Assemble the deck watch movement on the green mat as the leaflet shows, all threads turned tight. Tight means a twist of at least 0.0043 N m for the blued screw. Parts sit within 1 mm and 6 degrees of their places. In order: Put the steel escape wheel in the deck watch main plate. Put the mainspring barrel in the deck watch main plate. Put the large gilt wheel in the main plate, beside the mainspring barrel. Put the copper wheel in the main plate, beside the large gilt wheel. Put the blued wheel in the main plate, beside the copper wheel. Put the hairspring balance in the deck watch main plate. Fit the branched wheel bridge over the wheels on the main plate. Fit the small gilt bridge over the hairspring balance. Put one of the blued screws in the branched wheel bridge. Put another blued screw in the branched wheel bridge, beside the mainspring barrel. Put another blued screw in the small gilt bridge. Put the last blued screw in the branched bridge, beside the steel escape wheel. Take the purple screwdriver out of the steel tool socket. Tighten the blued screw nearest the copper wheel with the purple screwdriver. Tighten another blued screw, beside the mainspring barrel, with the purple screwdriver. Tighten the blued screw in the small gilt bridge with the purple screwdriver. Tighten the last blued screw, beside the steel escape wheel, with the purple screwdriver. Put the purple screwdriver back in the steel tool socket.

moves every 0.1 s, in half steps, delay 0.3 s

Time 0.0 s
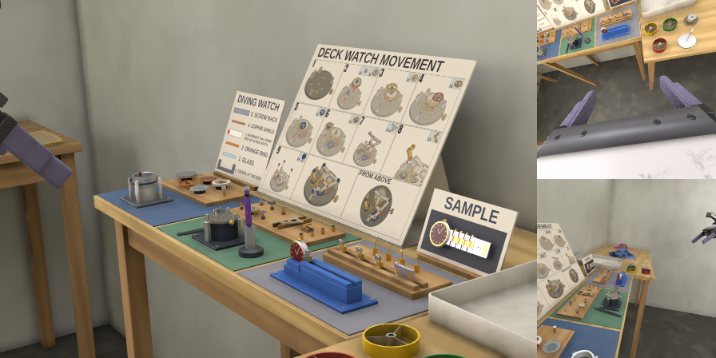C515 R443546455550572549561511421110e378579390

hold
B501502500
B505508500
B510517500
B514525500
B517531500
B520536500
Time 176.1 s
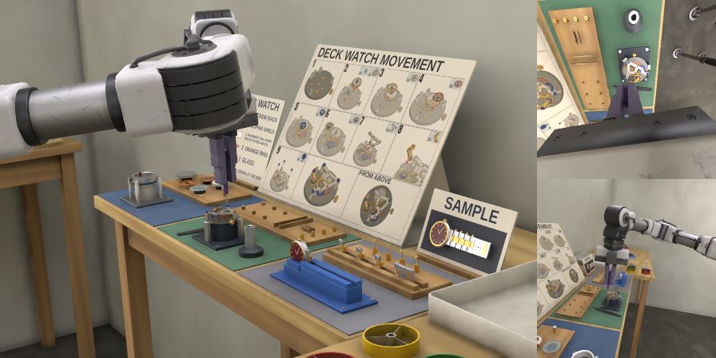C515 R479589594501600501437501422008e480538503

R501500502500382500500
R500500500500382500500
R500500500499382498500
R500500500499382498500
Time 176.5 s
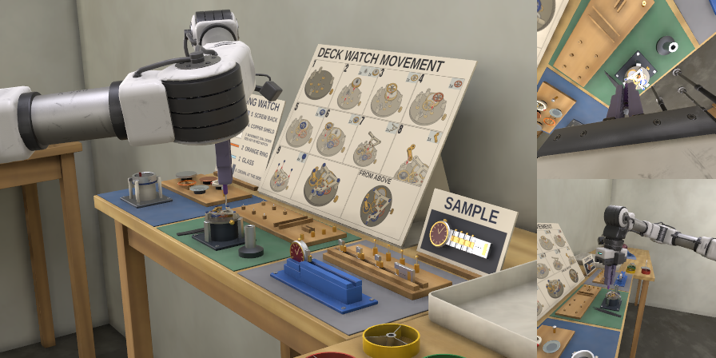C515 R479589594501600501518501402008e480542503

R498500501497382500500
R500500500497384500500
R500500500500382500500e500514500
R500500500500382500500
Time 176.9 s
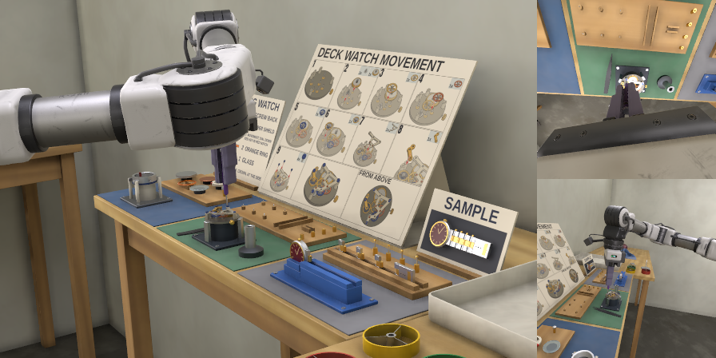C515 R479589594501600501587500450008e480543503

R500500500499382498500
R500500500499382498500e500492500
R499502498498390501500e499476498
R500504500500430500500
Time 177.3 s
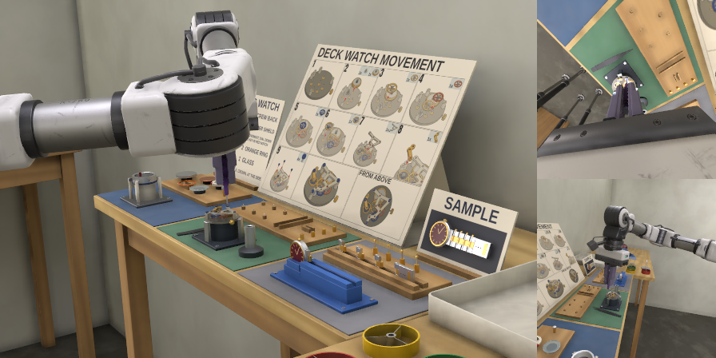C515 R479589594501600501594498534008e480545504

R500506500500482500500
R500506500500538500500
R500506500500578500500
R500506500501598502500
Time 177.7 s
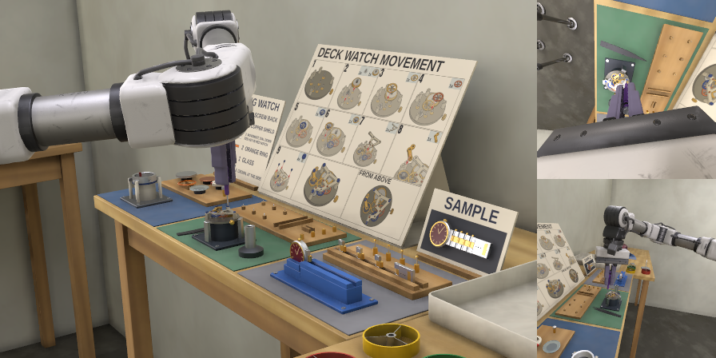C515 R478590594501600502556498583008e480542503

R500506500501602502500
R500506500501602502500
R500506500500602500500
R500504500500604500500
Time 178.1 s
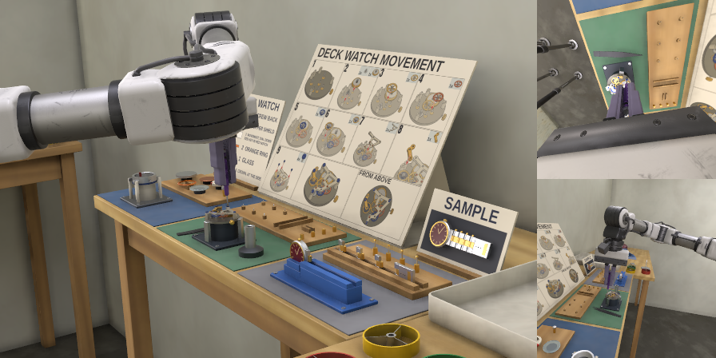C515 R478590594501600502591498541008e480540503

R500504500501596502500e499494498
R500504500501562502500
hold
R500500500
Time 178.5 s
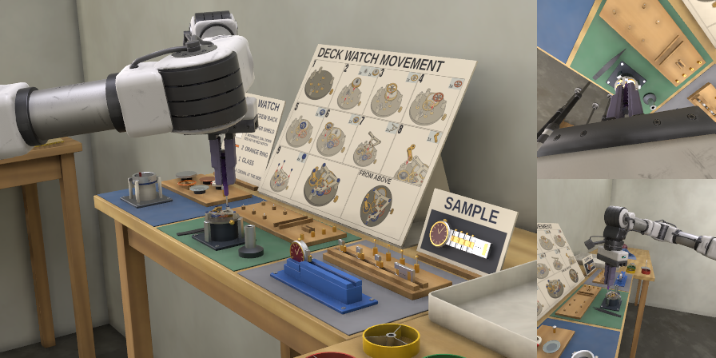C515 R478590594502600501595499469008e480537502

R500496500
hold
hold
hold
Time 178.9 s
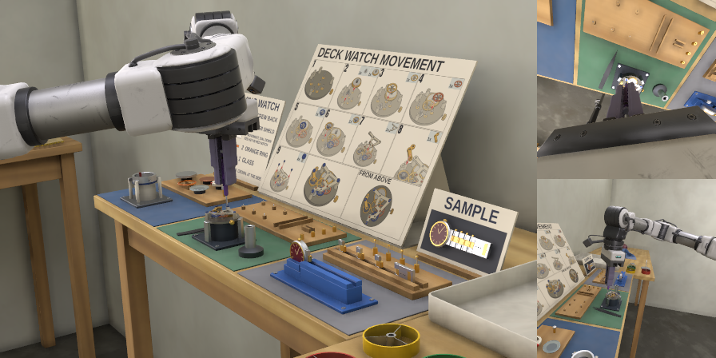C515 R478590594501600502588500453008e480537502

R498496501500470500500
R497492500499438498500
R497494500497418500500
R497496500497410500500
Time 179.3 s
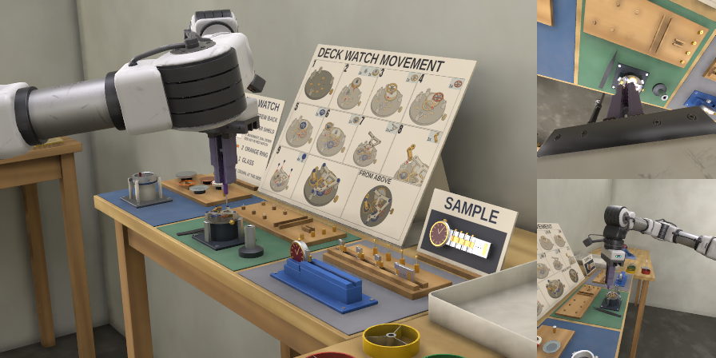C515 R478589594501600502589500454008e480537502

R496498501500406500500
R494498500500404500500
R496498498498404501500
R494498500498404501500
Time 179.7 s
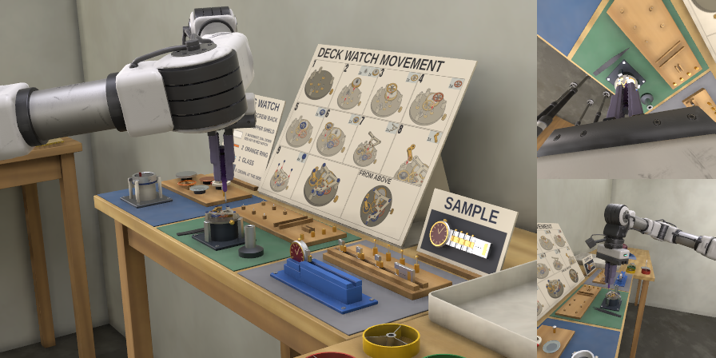C515 R478588594501600501599499514008e480538503

R494500500500404500500
R494500500499404498500
R497500500499406498500e502518506
R496500501498404501500
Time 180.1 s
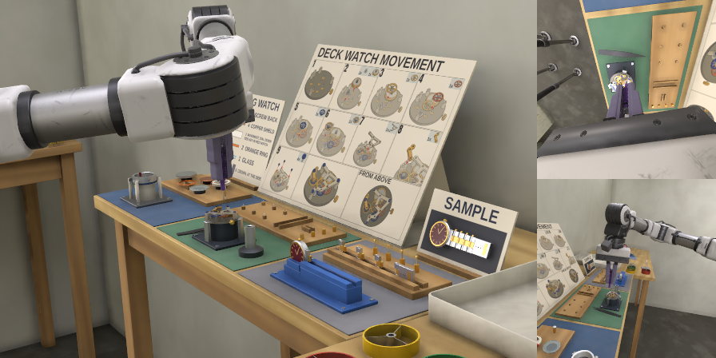C515 R477588594501600501566499575008e480540503

R494502500498404501500
R494500500499404498500e499488498
R496500498500404500500e496470495
R496500498498404501500
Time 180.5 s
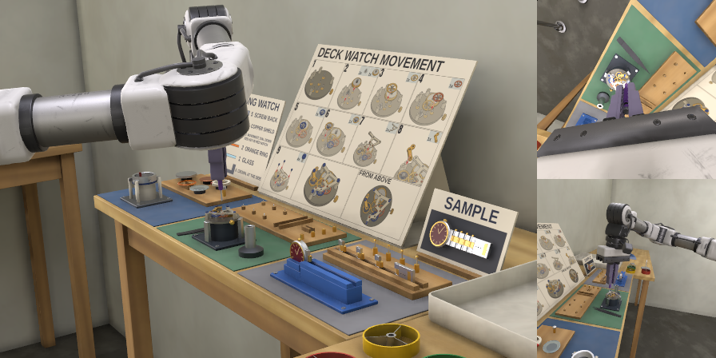C515 R476588594500600501501499600008e480543504

R497502500498408501500
R496504501500412500500
R497504500500424500500
R497504500500440500500
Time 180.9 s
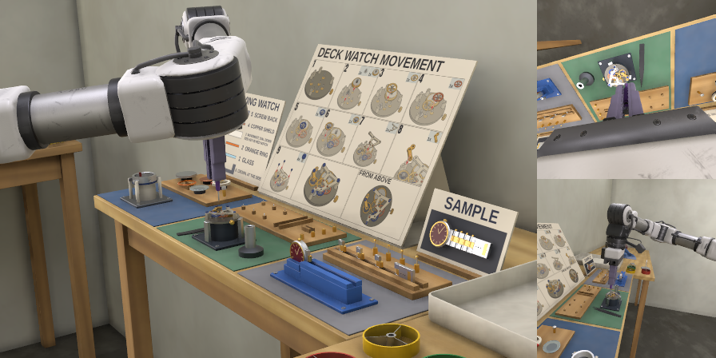C515 R475588593501600500436500577008e480540504

R500502500500466500500
R500500500500488500500
R500500500500498500500
hold
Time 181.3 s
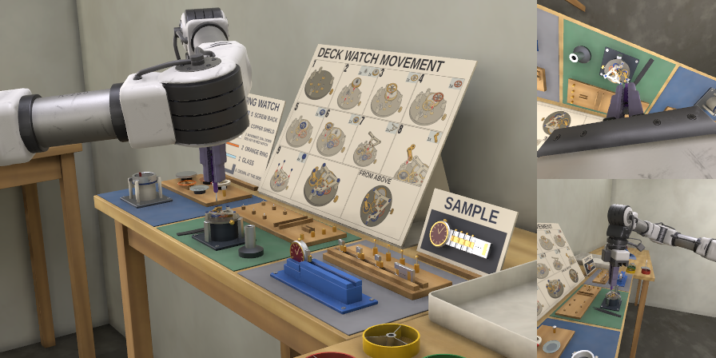C515 R474589594500600501407500536008e480542504

hold
R500502500
R502504499
R502506499
R500508500500508500500
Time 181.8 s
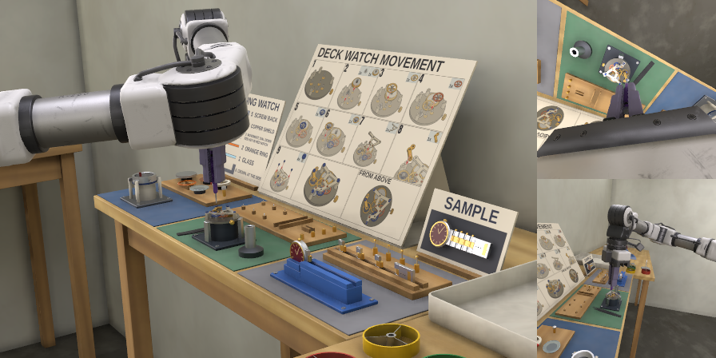C515 R474589594501600501406500534008e480542504

R500506500500550500500
R500506500500596500500
R500506500500618500500
R500506500500622500500e500496500
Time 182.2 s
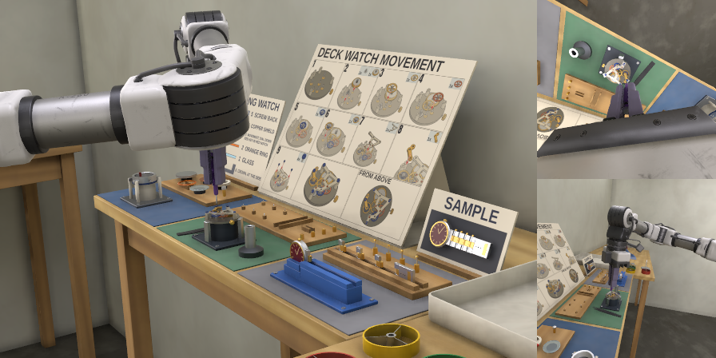C515 R474589593501600501408500540008e480542503

R500506500500624500500
R500506500500624500500
R500506500502624499500
R500506500500624500500
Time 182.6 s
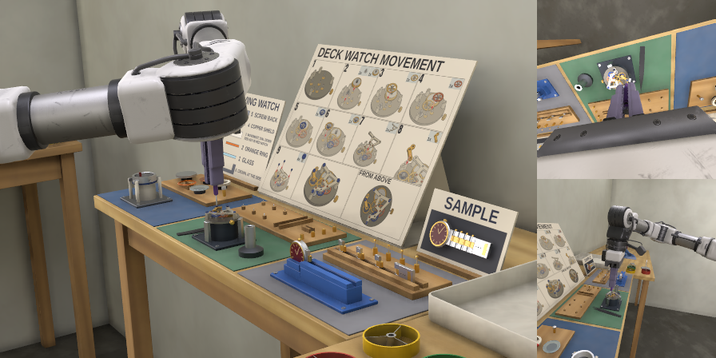C515 R474589593500600501469500595008e480540503

R500506500500624500500
R500506500500622500500
R500504500500622500500
R500504500500624500500e497484500
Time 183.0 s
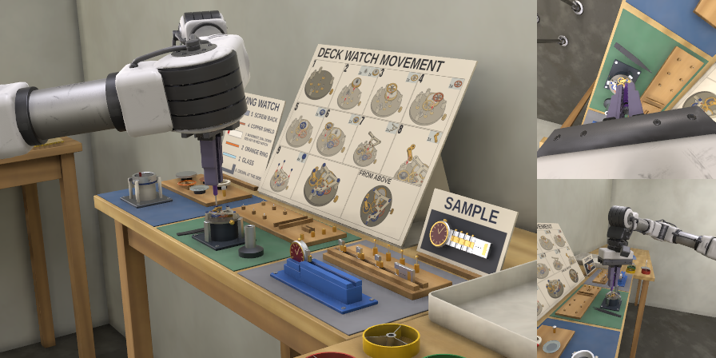C515 R474589594500600501555499583008e480536503

R500504500500624500500
R500504500500624500500
R502504499498624501500
R502504499498624501500e497484503
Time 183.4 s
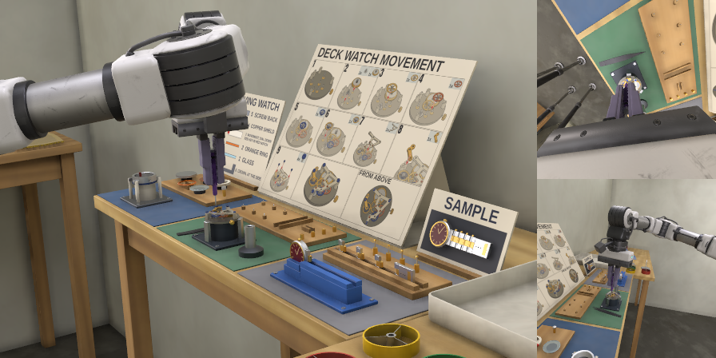C515 R474589594501600501600499509008e479532503

R500504500500624500500
R500504500500622500500
R500504500500622500500
R500504500500624500500
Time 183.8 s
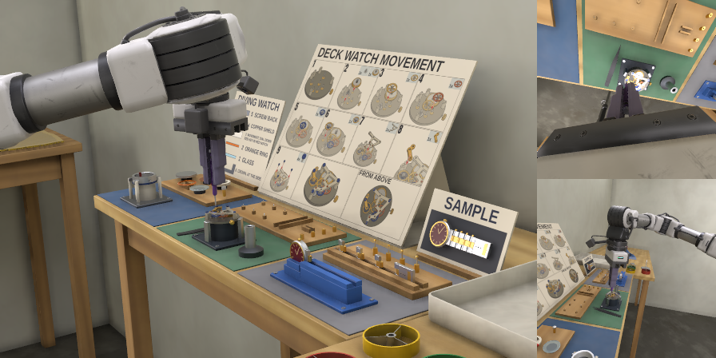C515 R474590594500600501569500428008e478528503

R500504500500624500500
R500504500500624500500e493474504
R500504500500624500500
R500502500501616502500
